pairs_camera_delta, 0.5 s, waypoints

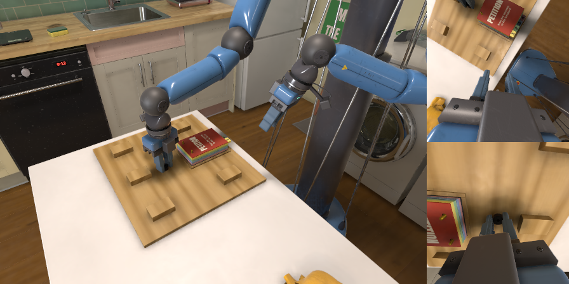R -151 71 860, 0 79 61, -65 47 -60, 22. L 154 -52 774, -38 70 60, 58 -33 75, 37. Base. Camera 612, -1 -79 -62

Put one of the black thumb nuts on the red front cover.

R: position x=+3 y=-27 z=-19 rotation rx=+0.2 ry=-3.4 rz=-2.9 grip=-22 | L: position x=+0 y=+0 z=+0 | base forward=+0 left=+0 turn_left=+0.0
